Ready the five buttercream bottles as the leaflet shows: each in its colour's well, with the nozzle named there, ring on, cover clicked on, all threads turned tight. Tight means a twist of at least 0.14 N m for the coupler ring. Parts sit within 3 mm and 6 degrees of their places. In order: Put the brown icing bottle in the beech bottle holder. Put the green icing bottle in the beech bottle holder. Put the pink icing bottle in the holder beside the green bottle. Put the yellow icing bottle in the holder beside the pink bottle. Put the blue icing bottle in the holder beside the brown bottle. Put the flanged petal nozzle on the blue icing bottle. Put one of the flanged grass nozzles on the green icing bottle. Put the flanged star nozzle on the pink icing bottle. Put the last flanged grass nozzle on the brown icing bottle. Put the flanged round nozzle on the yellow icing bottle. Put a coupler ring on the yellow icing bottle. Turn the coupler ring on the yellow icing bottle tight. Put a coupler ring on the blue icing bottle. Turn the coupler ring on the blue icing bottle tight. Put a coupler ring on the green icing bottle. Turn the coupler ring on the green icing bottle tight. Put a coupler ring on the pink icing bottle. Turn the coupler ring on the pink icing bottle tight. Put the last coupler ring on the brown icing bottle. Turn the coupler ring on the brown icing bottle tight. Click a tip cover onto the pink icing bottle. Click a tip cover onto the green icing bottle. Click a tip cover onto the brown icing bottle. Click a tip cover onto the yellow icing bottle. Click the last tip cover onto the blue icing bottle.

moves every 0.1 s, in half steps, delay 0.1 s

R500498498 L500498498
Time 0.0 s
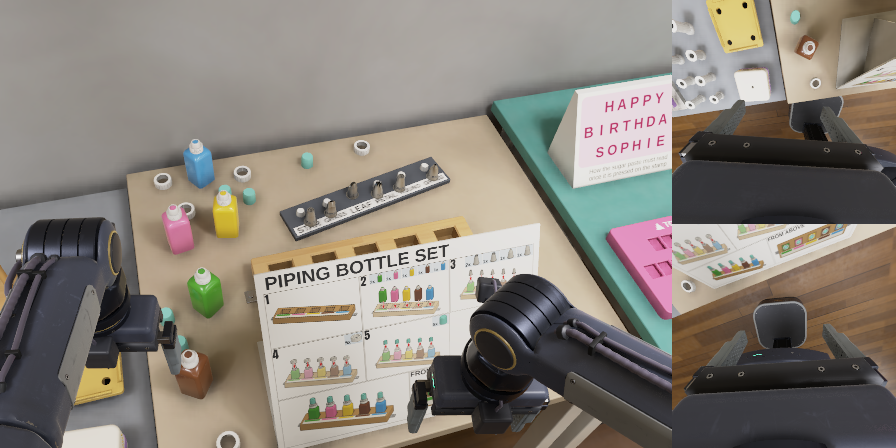C551 R545675320500600500600500503110e596593265 L444678337500600500600500503110e451598261

R500494498 L500492498
R500480498e500482500 L500480498e500482502
R502462499e500464500 L502462499e500464500
R503450497e500454500 L502450499e500454500
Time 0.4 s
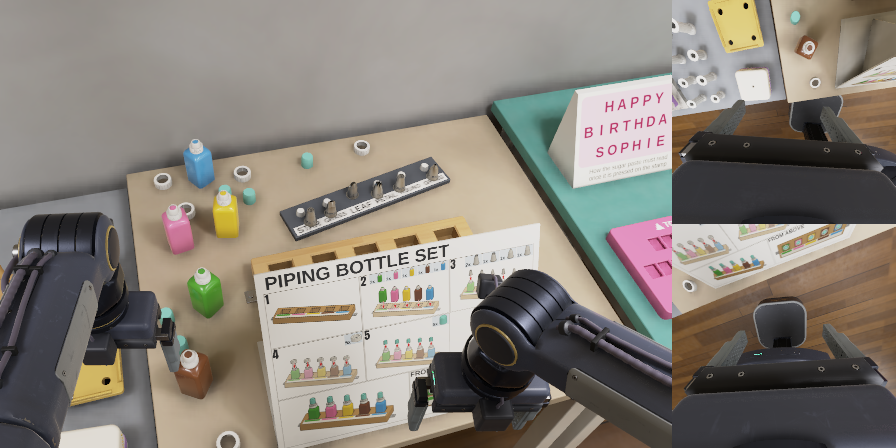C551 R545671320500600500600500503110e596589265 L444674337500600500600500503110e451594261

R503446497e500454498 L502446499e500454500
R500450498e500456500 L501450496e500456500
R500452498e500456502 L501452496e500456500
R500462498e499458504 L500462498e500458502
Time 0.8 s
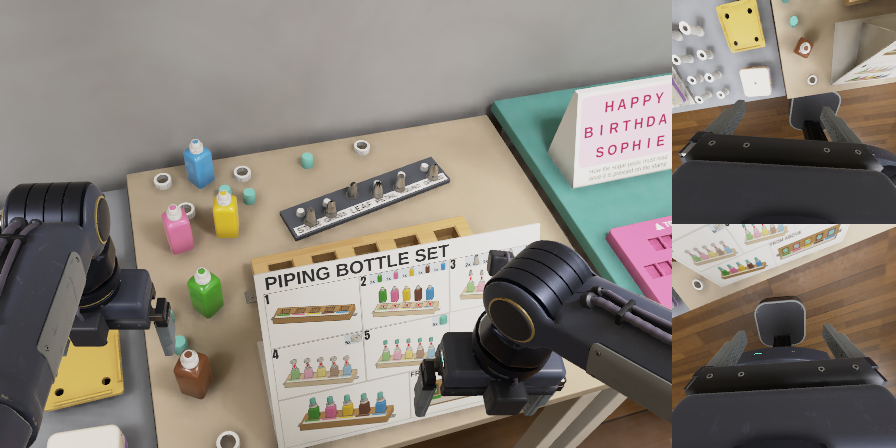C551 R545660320500600500600500503110e596580264 L444663337500600500600500503110e451585261

R500476498e497464503 L500476498e499466506
hold
hold
R502500499
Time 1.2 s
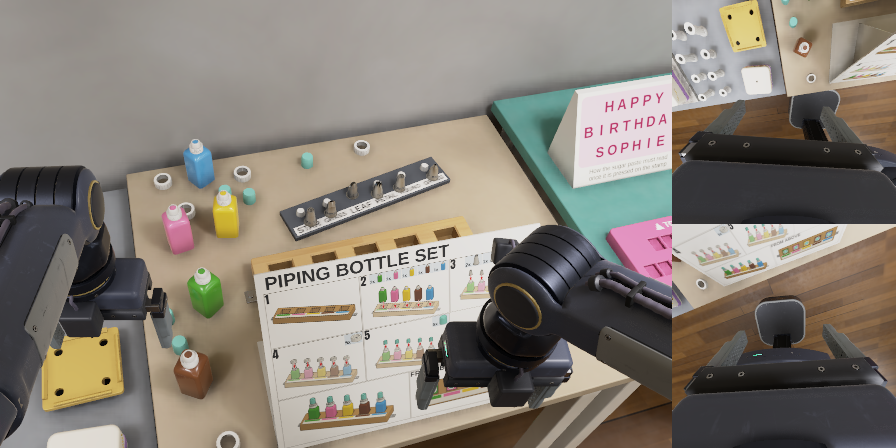C551 R545658320500600500600500503110e596576265 L444661337500600500600500503110e451581261

hold
L502496499
B503499502
B511496506
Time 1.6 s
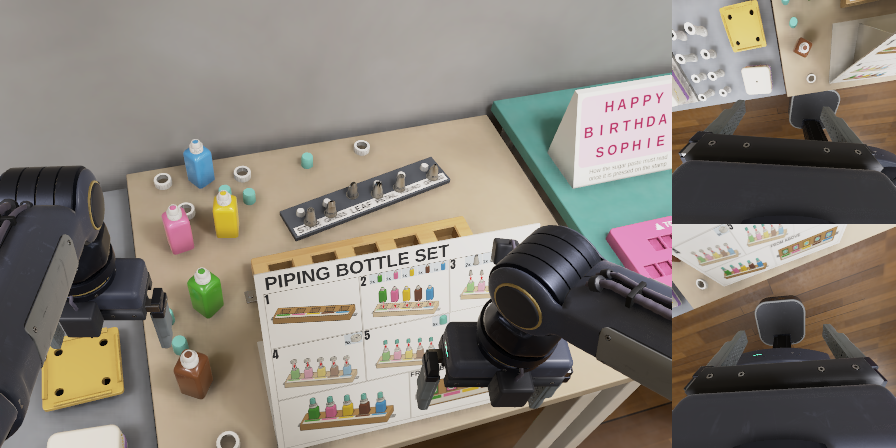C551 R545657320500600500600500503110e596576265 L444660337500600500600500503110e451581262

B523493511
B535489517
B545486522
B553483526
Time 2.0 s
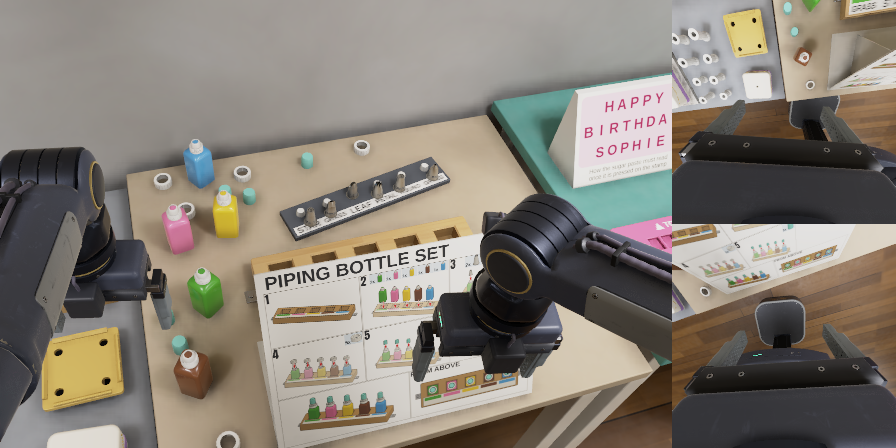C551 R544658336500600500600500509110e598576281 L442660348500600500600500509110e453581271

B560482529
B563481531
B565480532
B565480532
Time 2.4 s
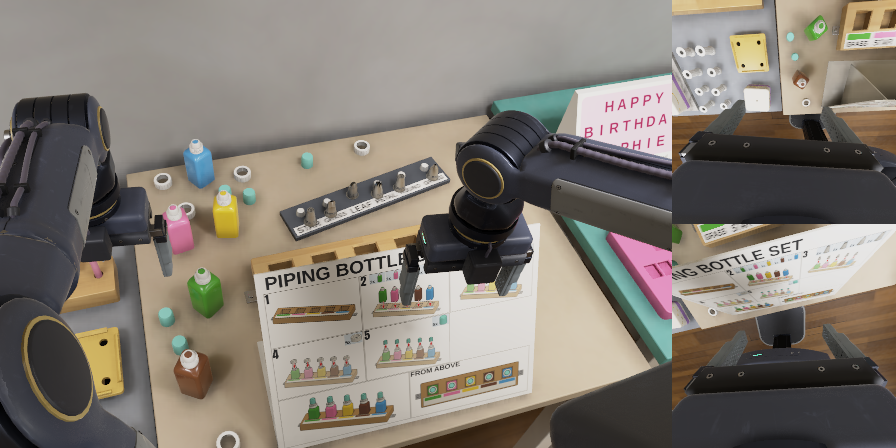C551 R541658364500600500598500517110e600576313 L438660366500600500598500518110e456581290

R501498496 B562481531
B558483528
B549485524
B541487520
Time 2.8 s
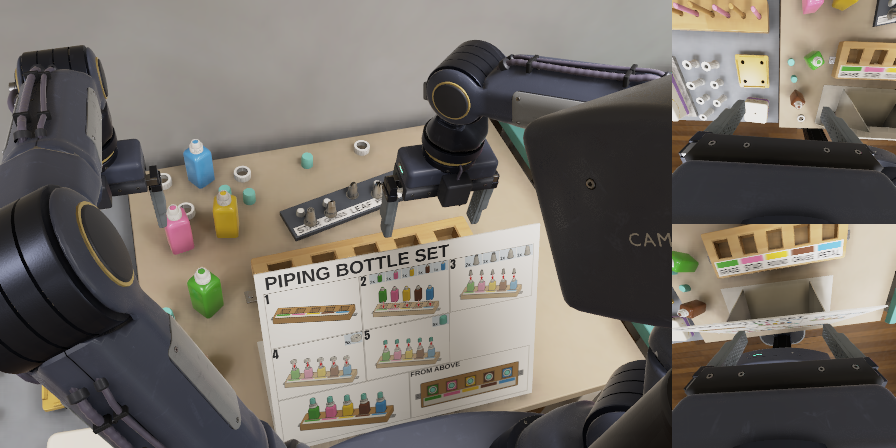C551 R537658385500600500597500524110e599576342 L434660380500600500597500524110e457580307

B530490515
B519494509
hold
hold
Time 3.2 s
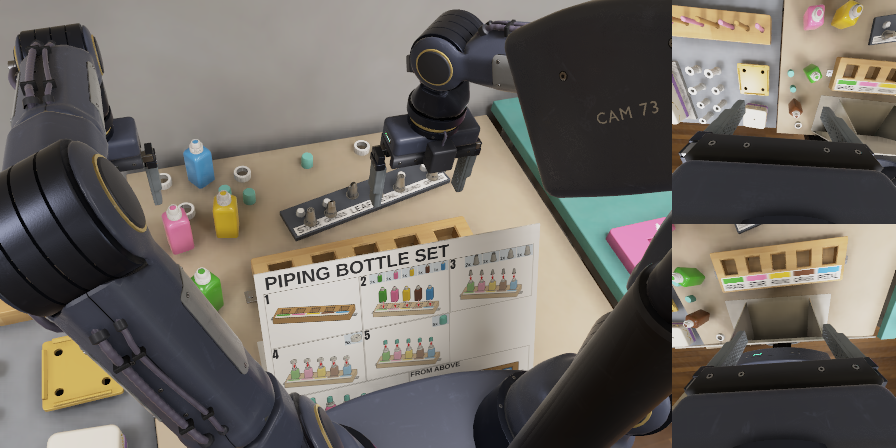C551 R535658394500600500596500527110e598576353 L432660386500600500596500527110e458580314

hold
hold
hold
hold
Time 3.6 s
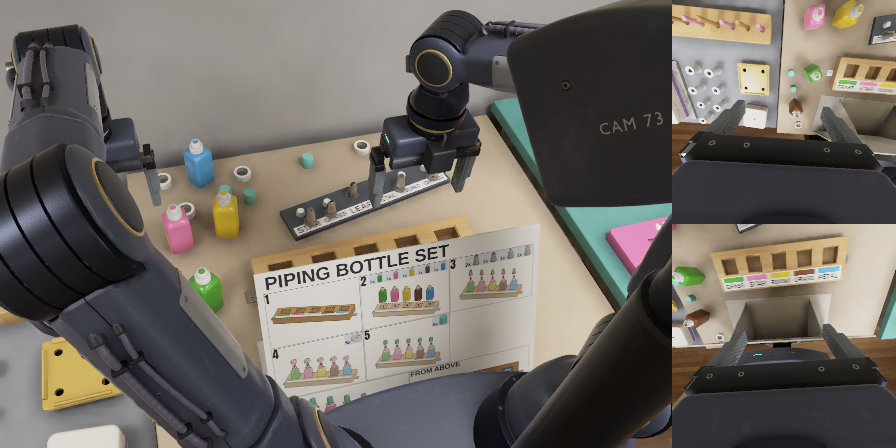C551 R535658394500600500596500527110e597576353 L432660385500600500596500527110e458581314

hold
R523490492500506500460 L514500483500510500460
R546482486500514500460 L530504466500520500460
R573484478500522500460 L543516450500528500460
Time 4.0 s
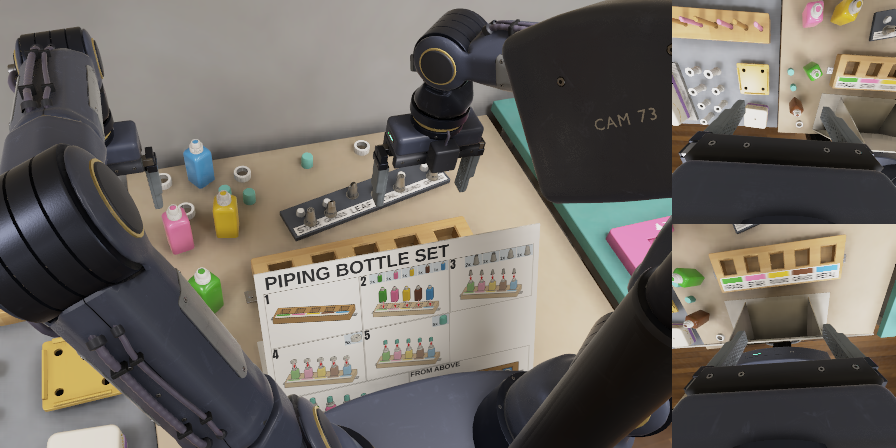C551 R539656393500600500597500523110e601575350 L435661383500600500598500521110e458580311

R589492473500528500500 L549530442500534500500
R599498472500530500460 L554542438500538500463
R598500474500530500460 L554548438500538500500
R597504473500530500462 L550558441500536500500
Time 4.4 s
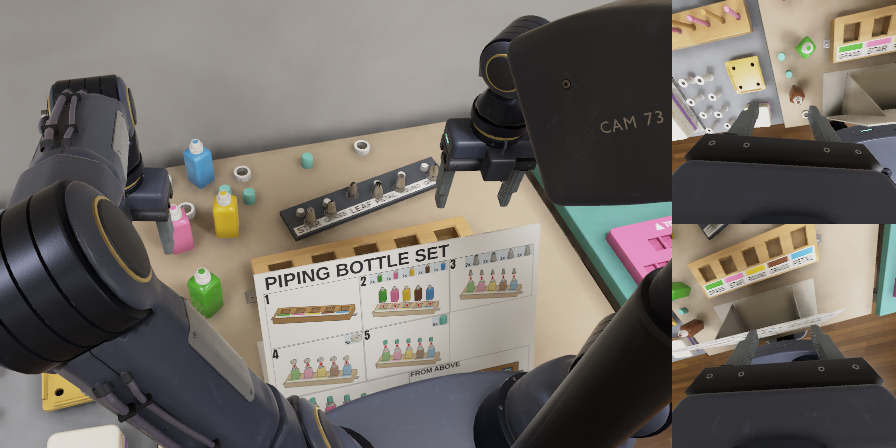C551 R558655387500600500600500503070e615576338 L445669371500600500600500495070e462578301

R595506472500530500500 L546568445500532500500
R589508473499528497500 L537574456500526500500
R581510476499524497500 L531578464500522500500
R562514481500520500500 L520578475500516500500
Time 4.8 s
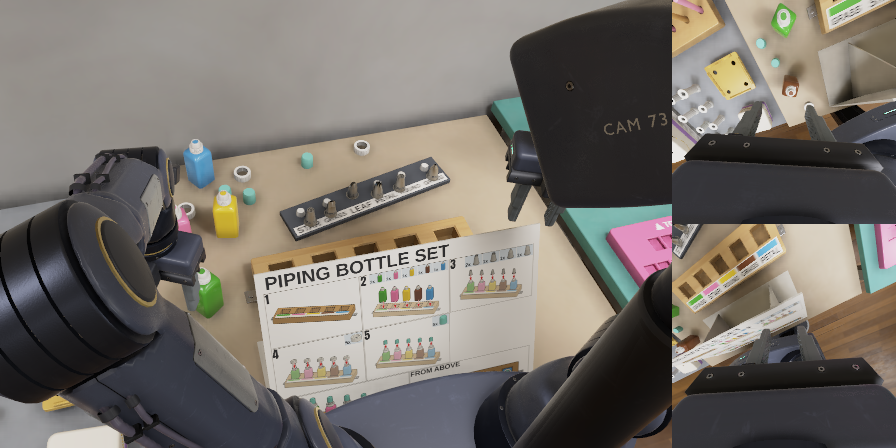C551 R576657382500600500598500482038e626580325 L453685361500600500597500475062e462577300

R543516487500514500500 L514574483500510500500
R522510494 L508572489
R508504498 L505568491500504500500
L503560495
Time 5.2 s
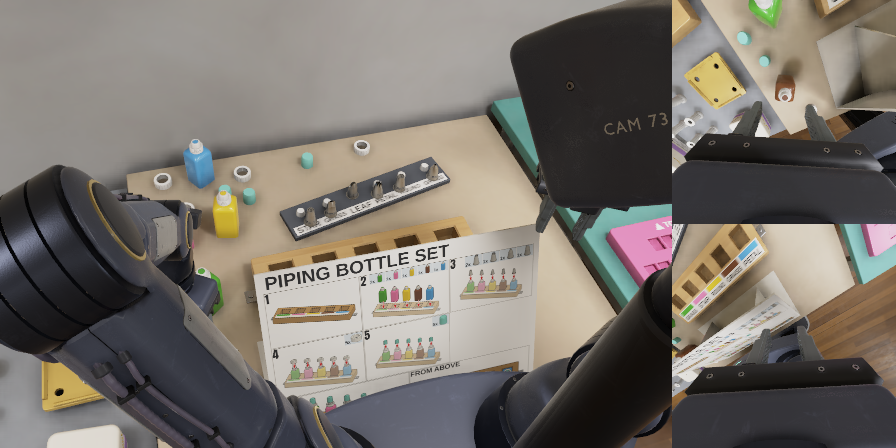C551 R582659381500600500597500476038e629581321 L455700359500600500595500470062e458580310

L502548496
L500526500
R499498497 L501510498
L501500498
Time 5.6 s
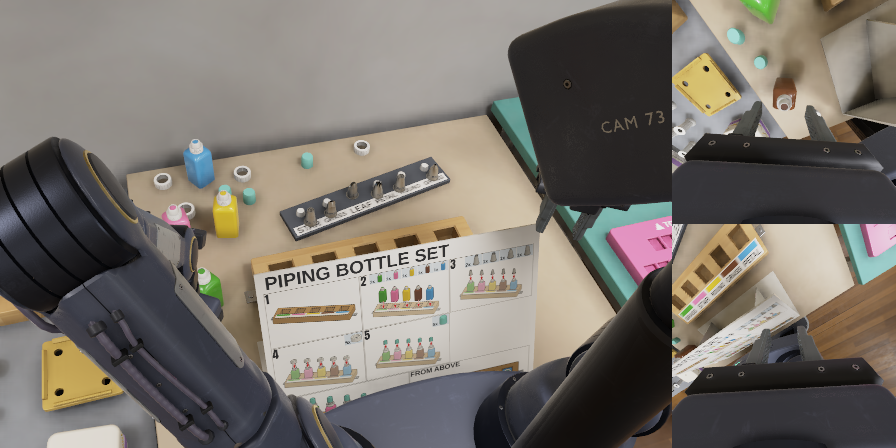C551 R582659381500600500597500476038e629581321 L455707359500600500595500469062e455582317

hold
hold
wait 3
R502498496 L499496497
hold
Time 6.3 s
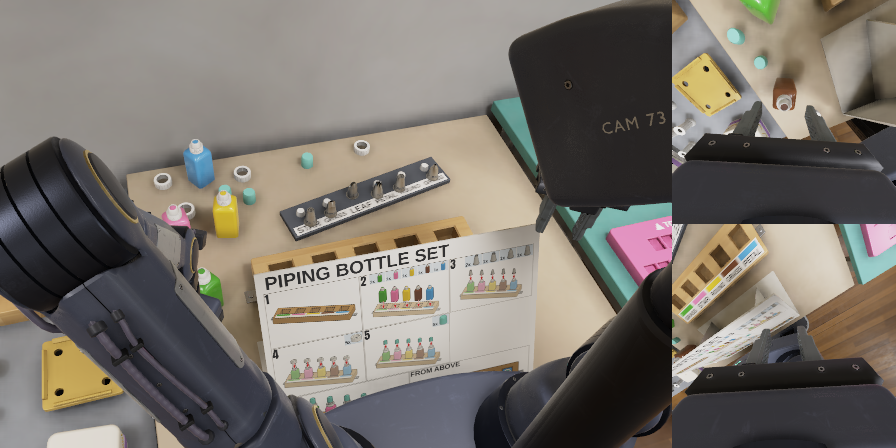C551 R582659381500600500597500476038e629581321 L455707358500600500595500469062e456582316

L501498498
hold
L501504498
L500520496501496498500
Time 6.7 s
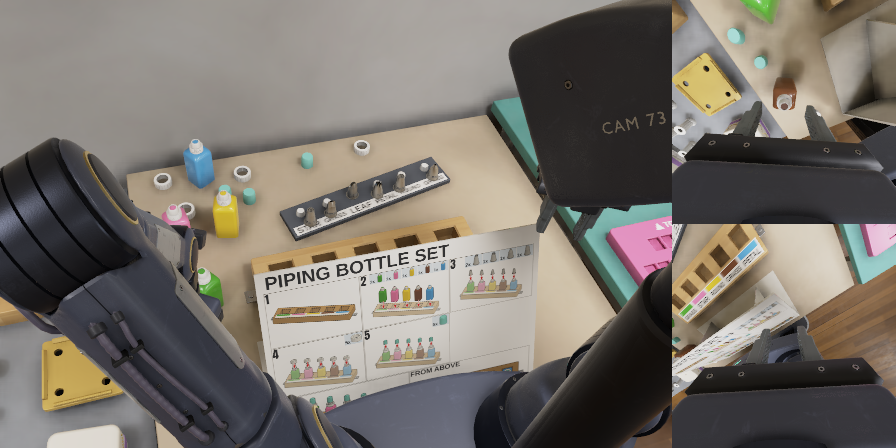C551 R582659380500600500597500476038e629582321 L455707358500600500595500469062e455582317

L501540494501494498500
L500556496
L501562498
L501554498
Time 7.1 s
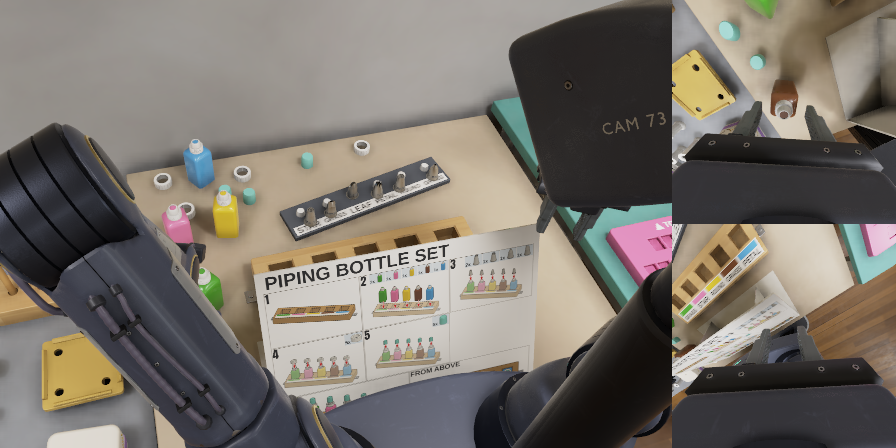C551 R582659380500600500597500476038e629582321 L455717358501600500596499472062e452587327

L501542498
L501524498
hold
hold
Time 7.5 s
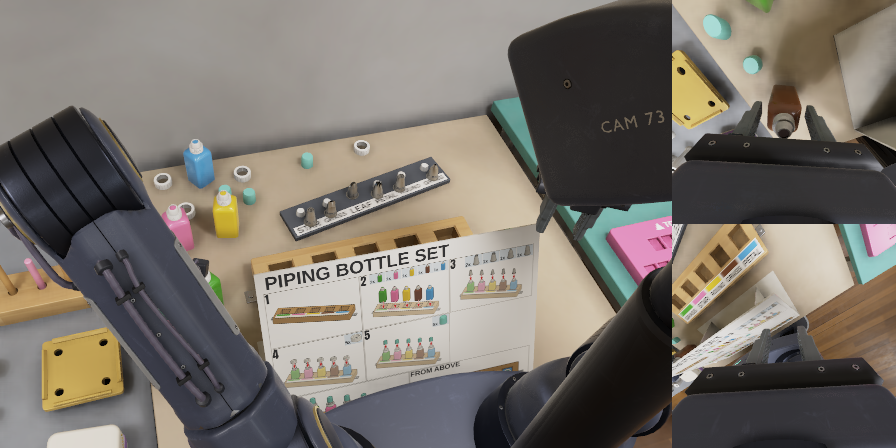C551 R582659381500600500597500476038e629582321 L455723358501600500596500472062e452590334

L499498497500500500460
L499498497500500500460
L501498498500500500460
L501498498
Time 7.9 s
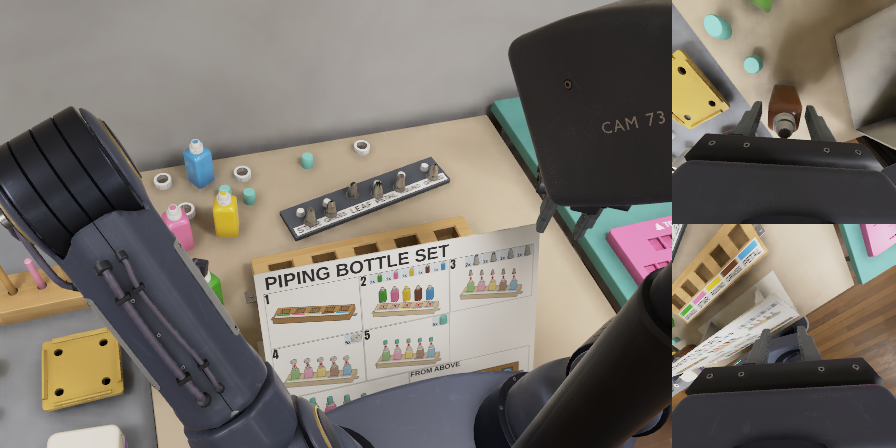C551 R582659381500600500597500476038e629581321 L455723358501600500596500472054e452590334

L501500498500500500460
L501500498500500500460
L501500498500500500490
L501500498500500500490
L501500498500500500490
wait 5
L500472500
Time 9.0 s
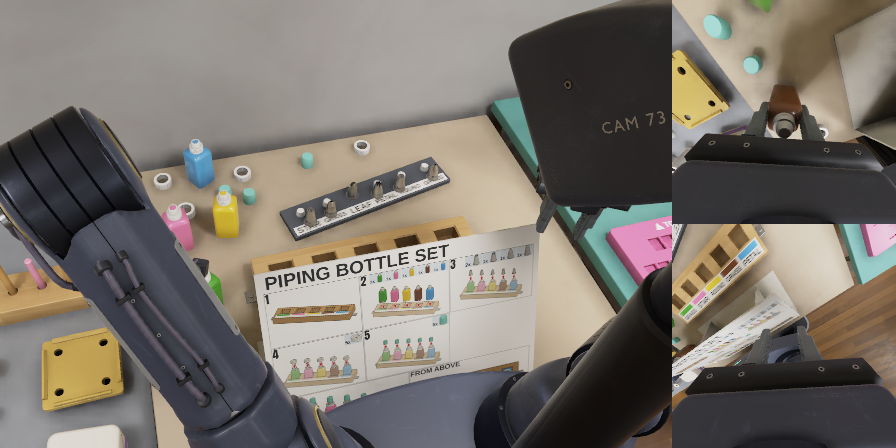C551 R582659380500600500597500476038e629581321 L455723358501600500596499472042e452590334

L501442503
L501418510
L506412519
L510416544
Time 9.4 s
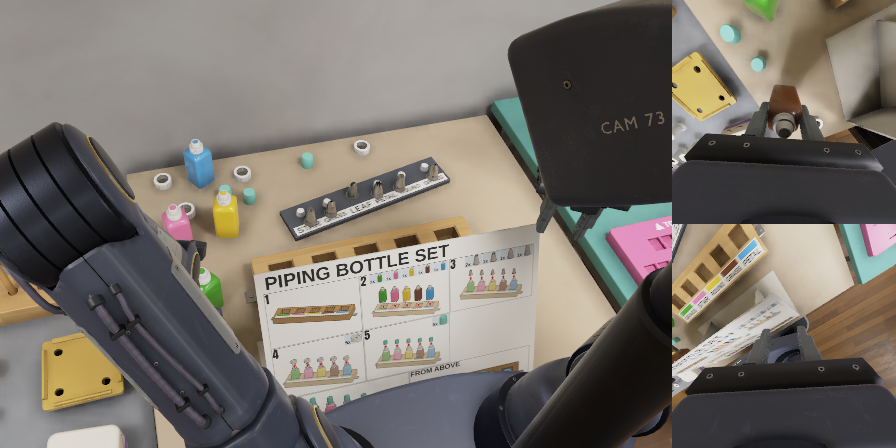C551 R582659380500600500597500476038e629582321 L456709360500600500596500472042e454583319

L517430566
L525458588
L534484598500498500500
L549500599500494500500
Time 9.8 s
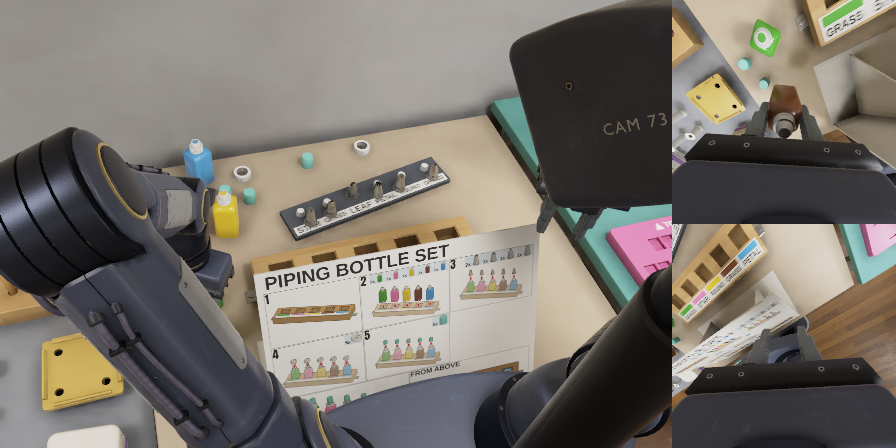C551 R582659380500600500597500476038e629582321 L460699377501600500596499472042e457583324

L563502589502490501500
L579500577502486501500
L588500564502484501500
L599500556503482499500
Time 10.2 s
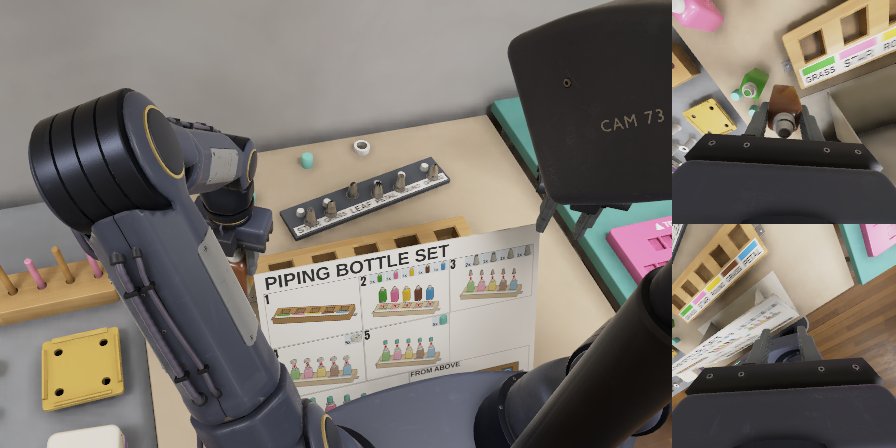C551 R582659380500600500597500476038e629582320 L478700395500600500599500483042e462587339

L601500548501482498500
L602500543500480500500
L602500543500480500500
L603500544500480500500
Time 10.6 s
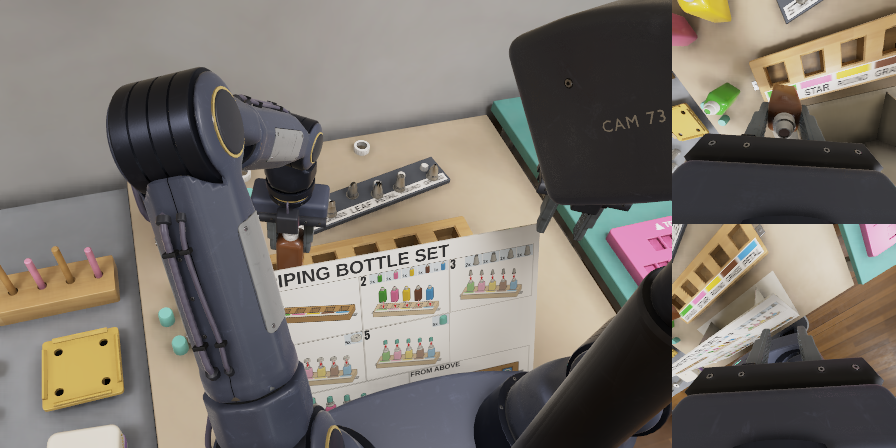C551 R582659381500600500597500476038e629582320 L497700404500600500600500495042e474590350

L603500544501480498500
L603500544503480499500
L603498542502480501500
L600500542500480500500
